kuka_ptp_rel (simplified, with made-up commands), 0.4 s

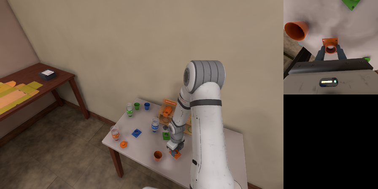R joints -9 44 128 -24 16 -18, 419 31 63, -12 -14 -98, 77 -63 0, 38. Torso joints 576. Base. Camera 7 166 856, 75 14 -65, 19 -98 0

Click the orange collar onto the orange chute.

PTP_REL {A1 0.43, A2 -6.30, A3 -9.05, A4 13.01, A5 15.49, A6 -0.70}
GRIP(0.5)
